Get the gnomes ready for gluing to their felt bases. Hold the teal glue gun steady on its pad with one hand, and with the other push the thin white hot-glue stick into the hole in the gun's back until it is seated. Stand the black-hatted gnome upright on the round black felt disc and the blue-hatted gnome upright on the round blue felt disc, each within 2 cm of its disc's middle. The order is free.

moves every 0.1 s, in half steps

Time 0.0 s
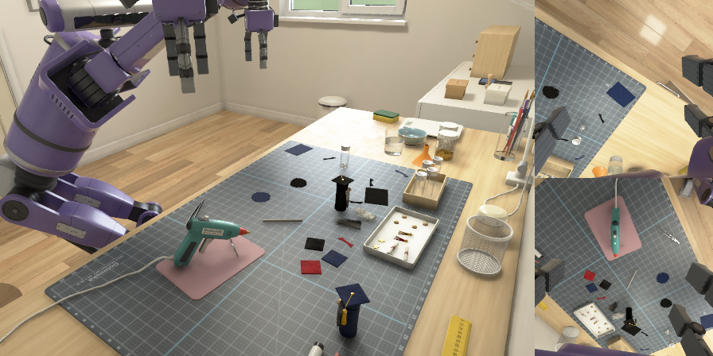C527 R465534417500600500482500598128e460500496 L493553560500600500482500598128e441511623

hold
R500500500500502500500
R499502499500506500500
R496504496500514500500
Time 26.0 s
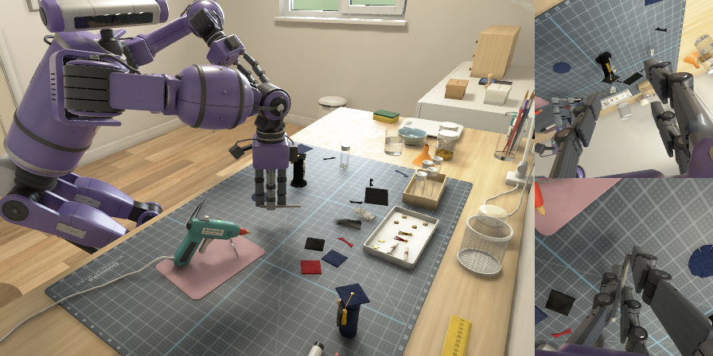C527 R500610443498600500499500600006e423535414 L487566533558572462568482571060e437522640

R472412480500492511500 L490524437499522483500
R462420473499490513500 L488526430500524479500
R450432465501490514500 L487528426499526477500
R442442460501490514500 L487528423496528478500
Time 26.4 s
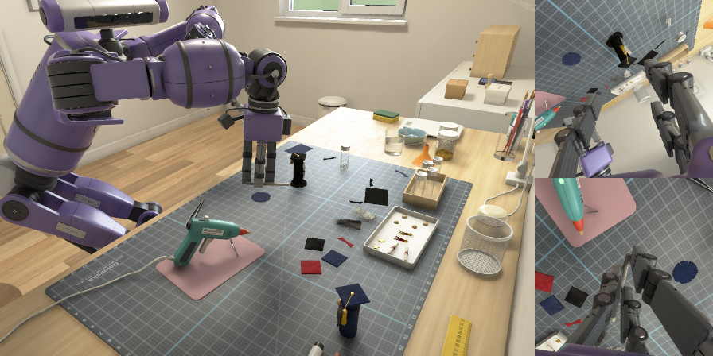C527 R492592437490599500492499600006e418533412 L484572518561563451577471557060e444527632

R431450453499490513500 L488528424496528478500e532538462
R426456448499490513500 L488528424498528476500
R423460445501490514500e447506484 L487528423498526476500
R421464444501488514500e447512484 L487528426498526479500
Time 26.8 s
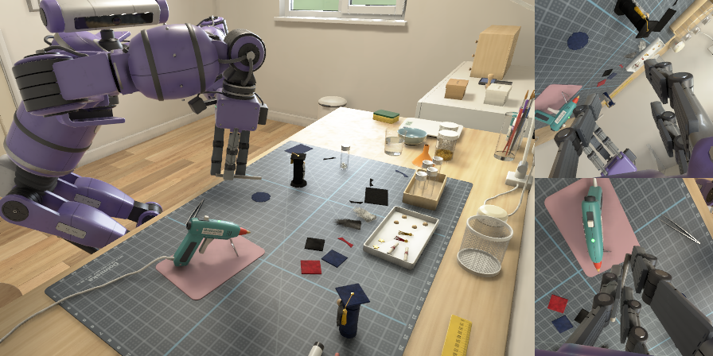C527 R476582426481598499484498599006e406532409 L482578501559551437581458542061e451536623

R420474443501488514500e443500488 L488528427498528479500
R417484443499490516500e437484494 L488528427498526479500
R417492443498490514500e435472500 L488528427498526479500
R418496444499490513500e434460507 L488526427498526476500
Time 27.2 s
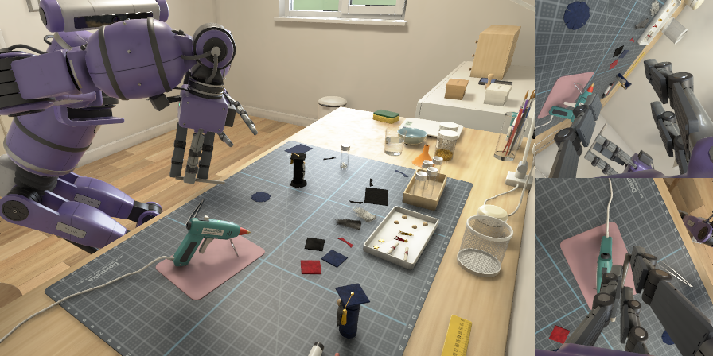C527 R458578413472596497476497597006e392530407 L479584484552541425580445525061e456546613

R418500444499490513500e436452514 L487528426498526476500
R423504445500490511500e440446521 L487530426499528477500
R434516453499492510500e453454522 L488528424499528477500
R449528464499494507500 L487530426498526479500
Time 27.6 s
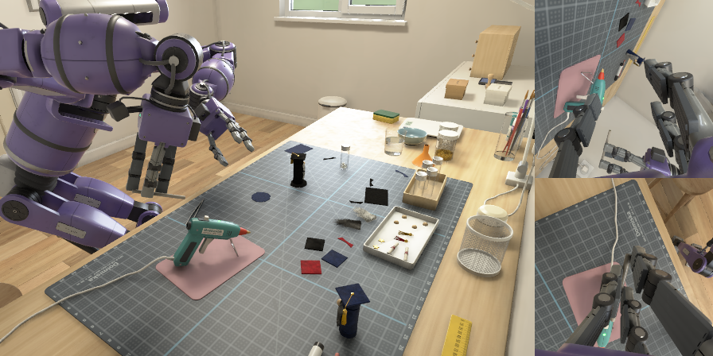C527 R441579402464593494470494595006e379519411 L476590467542532415573432510060e459555602

R466538477500496506500 L488530427498526479500
R484542488500498503500 L490528425499526477500
R496536496 L491530427499526477500
R500524500 L493532428498526479500
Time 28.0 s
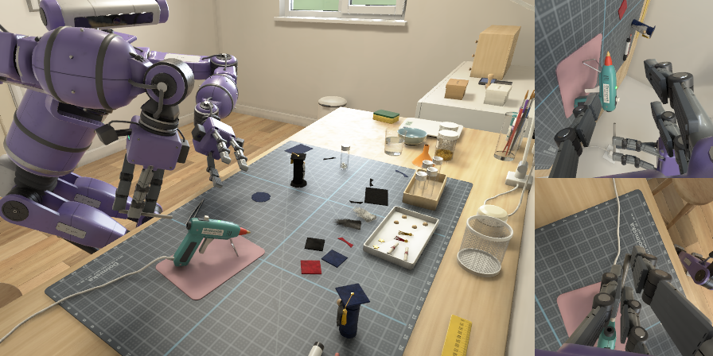C527 R437588398462592493468493594006e377518412 L473597451528525407561421497060e460564590

R500512500 L497534432498524482500
L500536438496520483500
L505534447498516485500
L507530457500512489500
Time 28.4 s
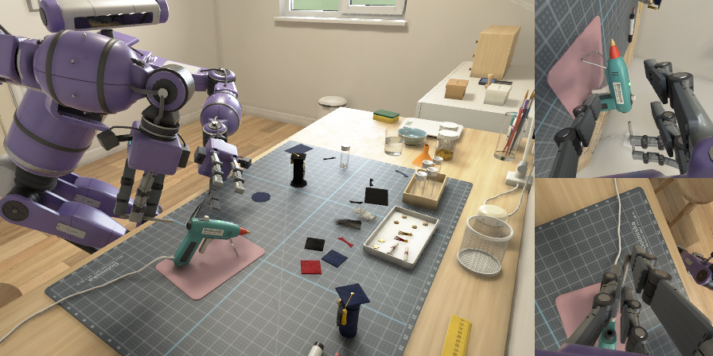C527 R437589398462592493468494594006e377518412 L472605437515521403548413489060e458575579

L506522470500508492500
L503516481500506494500
L504506493
hold
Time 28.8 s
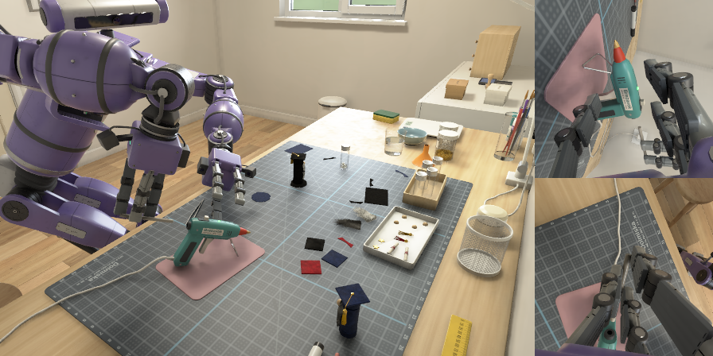C527 R437589398462592493468494594006e377518412 L473608432511520403544411487061e456578574

hold
L502502491500498500497
R501502501500498500500 L503504479
R504504501 L505506462
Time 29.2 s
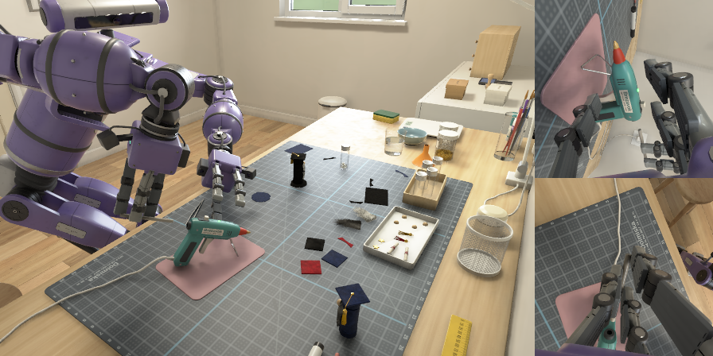C527 R437589399462592493467494594006e377519412 L473609430512520403544411487060e456579572

R504504501 L508508450499498501500
R506506500501500499500 L508510450500496503496
R507508501 L507510457
R506508503501498499500 L506508464
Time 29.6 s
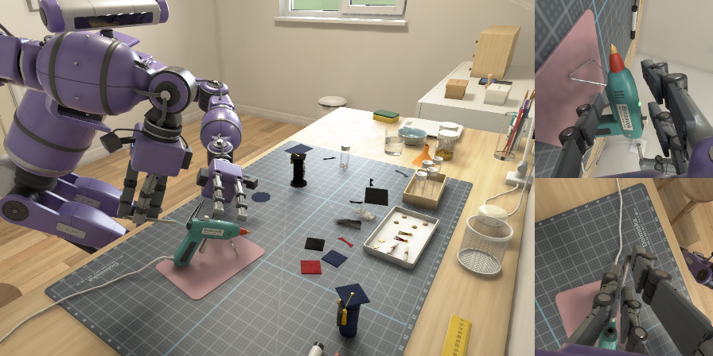C527 R438591399463593494467493594006e378519411 L475611419513520403545412488054e453580560

R506506503 L504506469
R506506503500498497500 L502504477
R506506503 L501502487499498499460
L501502496499498499460
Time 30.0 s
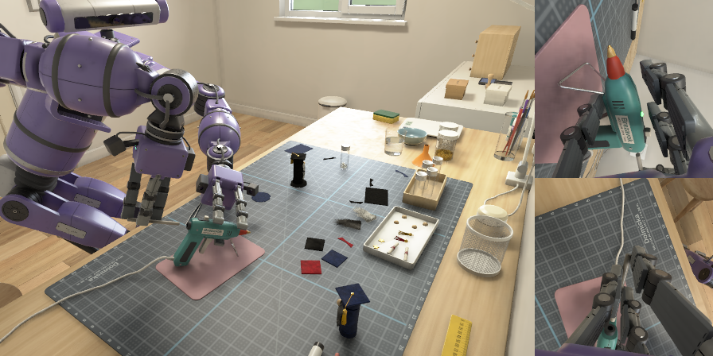C527 R439592399464593493465494594006e379519411 L475612414513520403545411488046e450582555

R503502500 L501502499500500500466
hold
hold
hold
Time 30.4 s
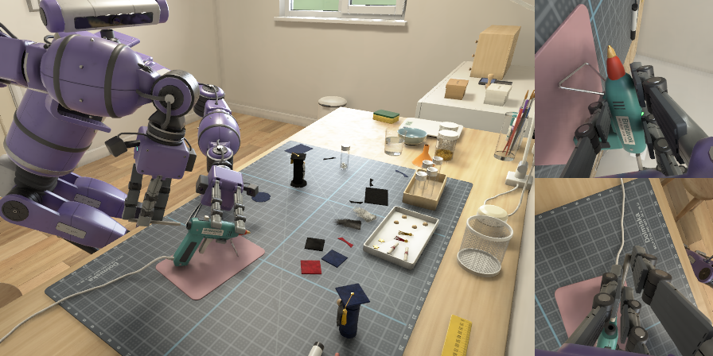C527 R440592399464593493465494594006e379519411 L475612414513520403545411488029e450582554

hold
L500498500501500499500
L500496500503500497500
L499496499
L499496499500500497500
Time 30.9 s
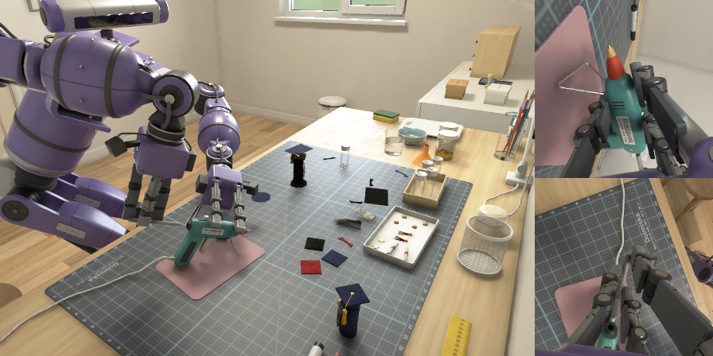C527 R440592399464593493465494594006e379519411 L475611414514521403543411487029e450580554

hold
hold
hold
R503502500
R507504501
